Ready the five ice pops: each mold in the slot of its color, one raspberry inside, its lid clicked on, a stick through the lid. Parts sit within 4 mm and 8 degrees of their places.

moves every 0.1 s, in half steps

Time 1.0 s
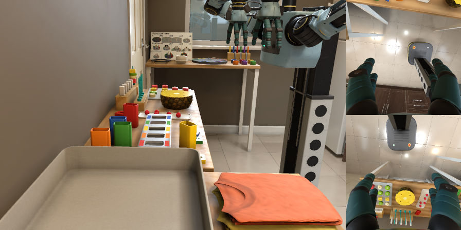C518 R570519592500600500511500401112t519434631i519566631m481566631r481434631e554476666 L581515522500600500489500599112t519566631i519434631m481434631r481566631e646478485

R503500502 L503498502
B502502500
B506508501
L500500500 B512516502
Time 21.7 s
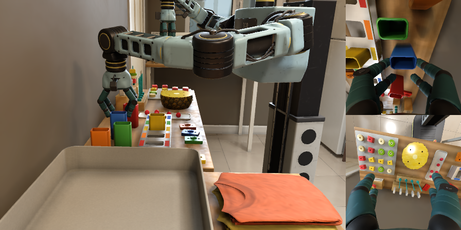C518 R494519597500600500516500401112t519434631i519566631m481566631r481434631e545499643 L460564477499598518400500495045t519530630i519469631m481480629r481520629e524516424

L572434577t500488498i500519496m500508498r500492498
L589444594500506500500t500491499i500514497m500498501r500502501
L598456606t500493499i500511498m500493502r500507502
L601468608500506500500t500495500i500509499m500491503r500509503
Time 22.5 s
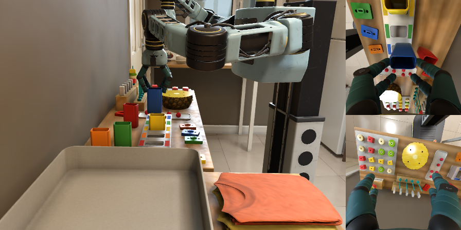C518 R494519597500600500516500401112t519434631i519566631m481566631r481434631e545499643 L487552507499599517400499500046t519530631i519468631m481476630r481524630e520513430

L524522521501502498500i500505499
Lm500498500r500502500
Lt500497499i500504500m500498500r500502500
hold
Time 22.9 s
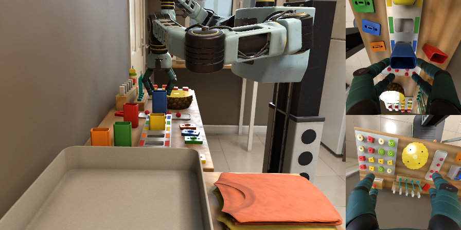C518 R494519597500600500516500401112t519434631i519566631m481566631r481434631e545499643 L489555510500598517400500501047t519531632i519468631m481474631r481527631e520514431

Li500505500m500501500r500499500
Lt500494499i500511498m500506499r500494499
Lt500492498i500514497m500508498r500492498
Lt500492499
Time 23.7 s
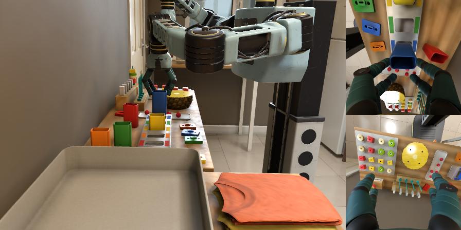C518 R494519597500600500516500401112t519434631i519566631m481566631r481434631e545499643 L489555510500598517400500501046t519530631i519468631m481478630r481522630e520514431

L502500501i500505500m500496501r500504501
L499502504496500499500i500504500
L499506504493500500500t500497499m500497500
L500510503i500504499r500502500
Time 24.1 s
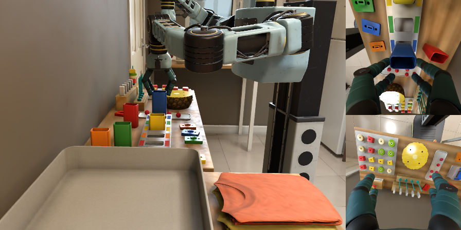C518 R494519597500600500516500401112t519434631i519566631m481566631r481434631e545499643 L489556510501599516400500501047t519531631i519468632m481474631r481526631e519514433

L502516501t500498500
L503518500t500496500i500508499m500502500r500498500
L501516498t500493499i500513498m500507499r500493499
Lt500491498i500514497m500509498r500491498
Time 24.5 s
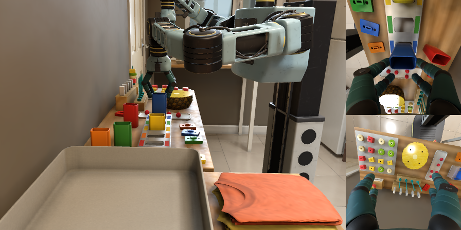C518 R494519597500600500516500401112t519434631i519566631m481566631r481434631e545499643 L489558511501599514400501501046t519530631i519468631m481474631r481526631e519515433

Lt500493499i500511498m500505499r500495499
Lt500495499i500509498m500499500r500501500
Lt500496500i500507499m500496501r500504501
Lt500497500i500506499m500495501r500505501
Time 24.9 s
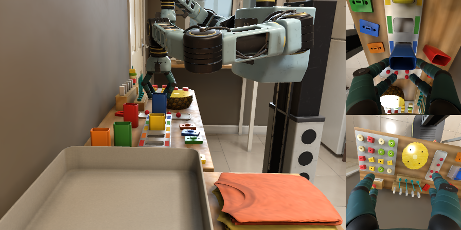C518 R494519597500600500516500401112t519434631i519566631m481566631r481434631e545499643 L489559511501599514400500501046t519530631i519468631m481478630r481522630e519515433

L504502498t500498500i500505500m500496501r500505501
L502486497m500497501
L502472497
L501472498i500505500m500498500r500502500
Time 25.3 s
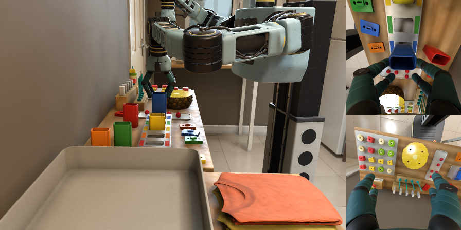C518 R494519597500600500516500401112t519434631i519566631m481566631r481434631e545499643 L489558511501599514400501501047t519530631i519468631m481474631r481526631e519514433

Lr500501500
L503492500i500505499
Lt500496500i500508499m500502500r500498500
Lt500495499i500510498m500504499r500496499
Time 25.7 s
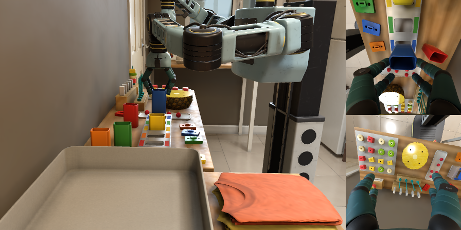C518 R494519597500600500516500401112t519434631i519566631m481566631r481434631e545499643 L489555511501599514400500501046t519531631i519468632m481473631r481527631e519513433

Lt500494499m500505499r500495499
Lt500495499i500508499m500502500r500498500
Lt500496499i500506499m500499500r500501500
Lt500497499i500505499m500497500r500503500
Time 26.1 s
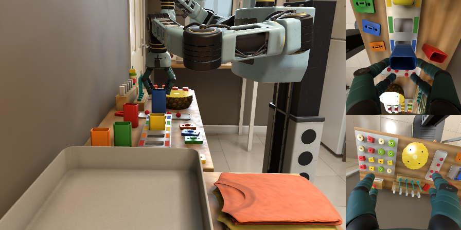C518 R494519597500600500516500401112t519434631i519566631m481566631r481434631e545499643 L489555511501599514400500501046t519530631i519468631m481476630r481524630e519513433

hold
Li500505500r500502501
Lt500495500i500508499m500501500r500499500
L504502498498500499500t500492499i500513498m500507499r500493499
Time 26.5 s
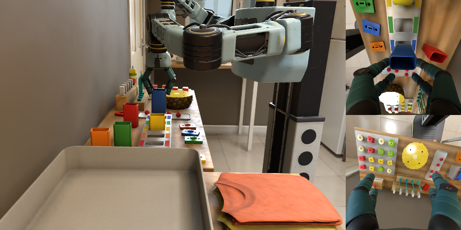C518 R494519597500600500516500401112t519434631i519566631m481566631r481434631e545499643 L489555511501599514400500501046t519530631i519468632m481474630r481526631e519513433

L504510498496500499500
L504520498493500500500t500494499i500511498m500504499r500496499
L504526498t500495499i500509498m500499500r500501500
L504524498t500496500i500507499m500496501r500504501
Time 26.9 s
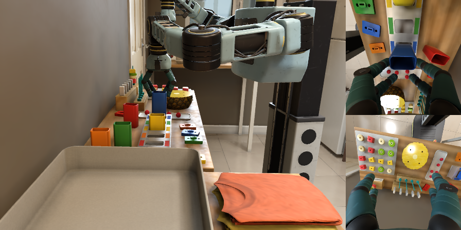C518 R494519597500600500516500401112t519434631i519566631m481566631r481434631e545499643 L489557511501599512400501501046t519530631i519468632m481480629r481520630e518514435

Lt500497499i500506499m500495501r500505501
Li500505499m500496501
Lm500497500r500503500
Lt500497500m500497501
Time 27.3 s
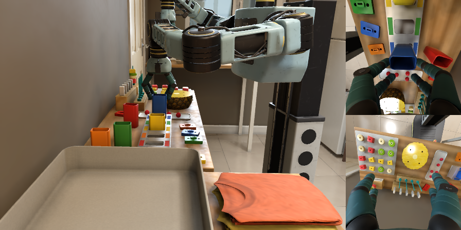C518 R494519597500600500516500401112t519434631i519566631m481566631r481434631e545499643 L489560510501599511400501501046t519530631i519468631m481475630r481525630e518515434

Lt500496500i500507499m500501500r500499500
L501502498t500493499i500511498m500505499r500495499
L501518498i500512498m500506499r500494499
L504538498t500494499i500510498m500503499r500497499
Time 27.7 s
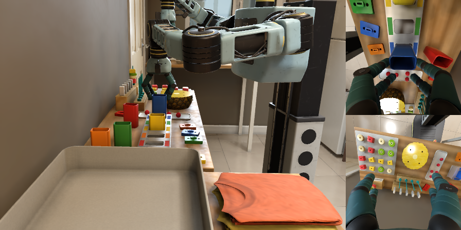C518 R494519597500600500516500401112t519434631i519566631m481566631r481434631e545499643 L489560511501599511400501501046t519530631i519468631m481477630r481522630e518515435

L504546498t500496499i500508499m500499500r500501500
L504546498i500507499m500497501r500503501
L501530498t500497500i500506499m500496501r500504501
Li500505500r500504501
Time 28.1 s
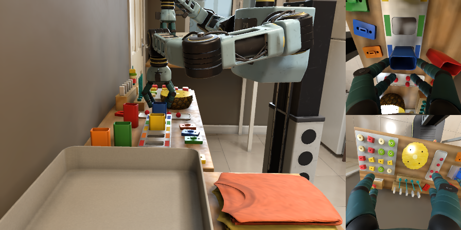C518 R494519597500600500516500401112t519434631i519566631m481566631r481434631e545499643 L489567511501599511400501501046t519530631i519468631m481477630r481523630e519518434

Lt500497500m500497501
L504500498m500498500
Li500505499
Lr500501500
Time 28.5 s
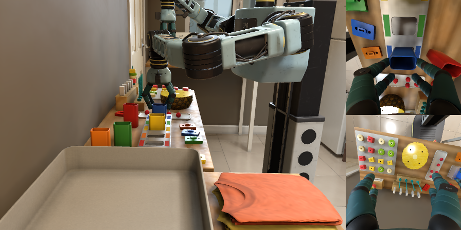C518 R494519597500600500516500401112t519434631i519566631m481566631r481434631e545499643 L489568510501599511400501501047t519531631i519468632m481473631r481526631e519519434

Lt500499500i500502500
L501498498t500499500i500500501r500499500
L501482498t500502500i500498500m500498500r500502500
L501458498t500504500i500496500m500496500r500504500
L498442499500492500500t500507500i500494499m500491500r500509500
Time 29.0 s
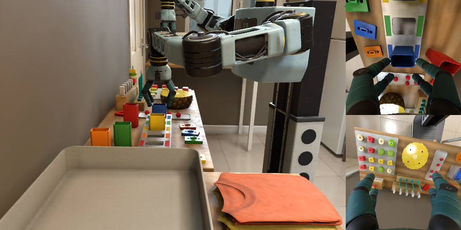C518 R494519597500600500516500401112t519434631i519566631m481566631r481434631e545499643 L489565510501599511400501500053t519534631i519465632m481471631r481529631e519518434

L491444498497478500500t500504499i500497499
L477456500496456499500i500500499r500506500
L461468498494432498500t500499500
L446478499494416498500i500501500
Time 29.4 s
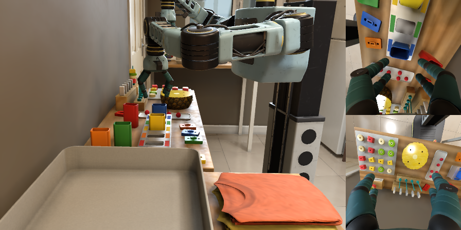C518 R494519597500600500516500401112t519434631i519566631m481566631r481434631e545499643 L485558510499600509403501474057t519536631i519464631m481465631r481535631e518514436

L434486498493408500500
L427496500491404498500
L426506499492404497500
L431514498494406495500
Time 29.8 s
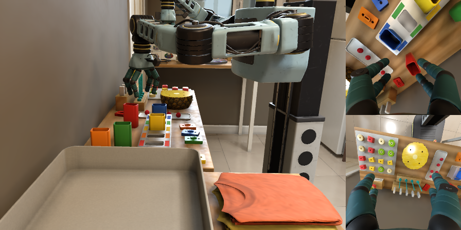C518 R494519597500600500516500401112t519434631i519566631m481566631r481434631e545499643 L472557511498600503430501428056t519536631i519464631m481464631r481536631e515511444

L438520499495410496500
L451526498497422498500
L466532499497440498500
L480530497498460499500
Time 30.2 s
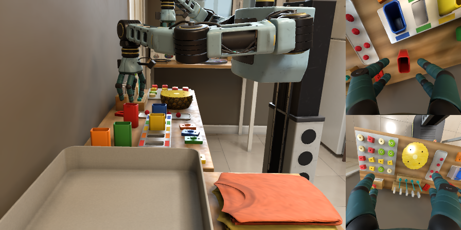C518 R494519597500600500516500401112t519434631i519566631m481566631r481434631e545499643 L464562511501600500466500406056t519536631i519464631m481464631r481536631e514512451

L492520497
hold
L501502498
hold
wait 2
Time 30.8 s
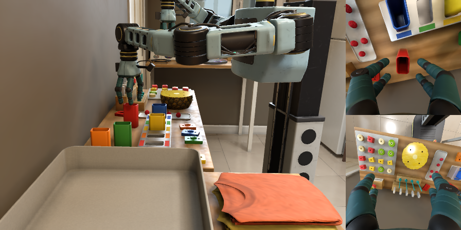C518 R494519597500600500516500401112t519434631i519566631m481566631r481434631e545499643 L463564510500600500472500404056t519536631i519464631m481464631r481536631e514513452

hold
L502512501t500495500i500505500m500505500r500495500
L500526503
L500532503t500495500i500505500m500505500r500495500
L500530500t500496500i500505500m500505500r500495500
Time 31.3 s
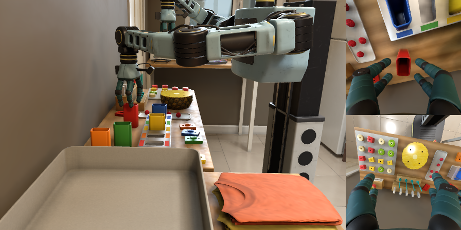C518 R494519597500600500516500401112t519434631i519566631m481566631r481434631e545499643 L463567511500600500472500404047t519531631i519468631m481468631r481532631e514514453

L503520500t500496499i500505499m500505499r500495499
L504510498t500498500i500503500m500502500r500498500
Lt500495499i500507499m500507499r500493499
Lt500500501i500500501m500500501r500500501
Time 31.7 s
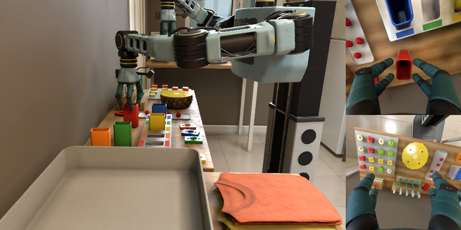C518 R494519597500600500516500401112t519434631i519566631m481566631r481434631e545499643 L463569511500600500472500404038t519527631i519473631m481473630r481527630e514515453

hold
hold
Lt500501500i500499500
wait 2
L501500498t500494500i500506500m500505500r500495500
hold
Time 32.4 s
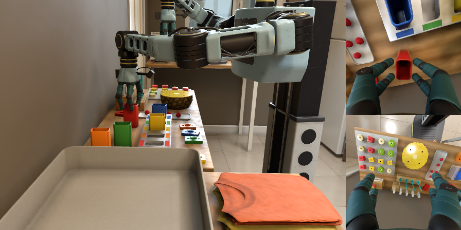C518 R494519597500600500516500401112t519434631i519566631m481566631r481434631e545499643 L463570511500600500472500404034t519525631i519475631m481474631r481526631e514515453

Lt500494500m500505500r500495500
L504496498t500498499i500503499m500503499r500497499
L504472495t500494498i500509497m500508498r500492498
L507442488500498500500t500490497i500515495m500514496r500486496
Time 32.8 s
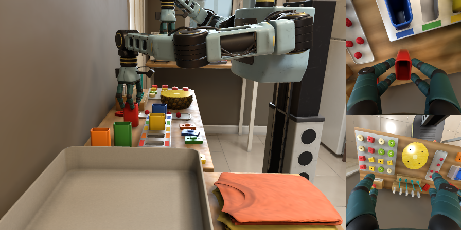C518 R494519597500600500516500401112t519434631i519566631m481566631r481434631e545499643 L463568511500600500472500404028t519522631i519478631m481478631r481522631e514515453

L516414462500494500500t500489496i500517494m500516494r500484494
L529400432500490500500m500516495r500484495
L540404400500486500500t500490497r500485495
L550416377500484500500
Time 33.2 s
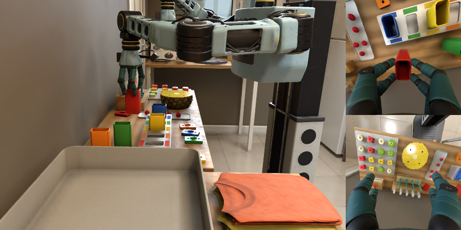C518 R494519597500600500516500401112t519434631i519566631m481566631r481434631e545499643 L467553500500600500477500403027t519521630i519478631m481478631r481521631e515510443

L555432364498484499500
Re498498499 L557444358498486499500e559464374
L559458354500486497500e571466378
L561472351500484497500
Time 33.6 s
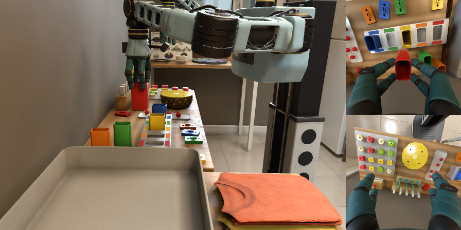C518 R494519597500600500516500401112t519434631i519566631m481566631r481434631e545499643 L476544477499600500486500401027t519521630i519478631m481478631r481521631e524505423

L563488350500484497500
L560506350500484497500
L555532364500484497500
L548554383498484499500
